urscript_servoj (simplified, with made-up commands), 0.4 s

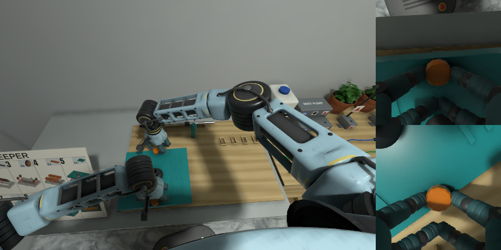R joints 79 4 -108 66 -93 68 -158, 490 12 85, 0 0 -100, 74 67 0, 20, tips 18 -17 130, 19 19 131, -19 5 125, -19 -5 125. L joints 45 32 -84 121 -132 93 161, 298 56 85, 0 0 -100, 25 97 0, 20, tips 19 18 130, 19 -19 131, -19 -5 125, -19 5 125. Torso joints 793. Base. Camera 128 -19 686, 59 -16 -79, -26 -97 0
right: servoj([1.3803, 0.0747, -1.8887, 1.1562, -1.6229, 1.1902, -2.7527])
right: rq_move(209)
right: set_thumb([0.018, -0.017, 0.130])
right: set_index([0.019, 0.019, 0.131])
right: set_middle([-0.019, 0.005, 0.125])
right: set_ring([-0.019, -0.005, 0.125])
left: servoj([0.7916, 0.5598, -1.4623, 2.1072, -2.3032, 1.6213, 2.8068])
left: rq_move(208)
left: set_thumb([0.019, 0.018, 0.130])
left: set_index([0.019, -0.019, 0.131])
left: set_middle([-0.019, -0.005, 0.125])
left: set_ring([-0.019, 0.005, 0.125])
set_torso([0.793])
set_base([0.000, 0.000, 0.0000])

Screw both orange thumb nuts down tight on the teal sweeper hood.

right: servoj([1.3822, 0.1259, -1.8833, 1.2642, -1.6606, 1.1956, -1.7773])
right: rq_move(243)
right: set_thumb([0.019, 0.013, 0.114])
right: set_index([0.019, -0.024, 0.102])
right: set_middle([-0.019, -0.022, 0.106])
right: set_ring([-0.019, 0.022, 0.106])
left: servoj([0.9361, 0.5205, -1.6171, 2.1076, -2.2373, 1.5480, 2.0304])
left: rq_move(242)
left: set_thumb([0.019, -0.012, 0.114])
left: set_index([0.019, 0.024, 0.102])
left: set_middle([-0.019, 0.021, 0.107])
left: set_ring([-0.019, -0.021, 0.107])
set_base([0.000, 0.000, -0.0004])
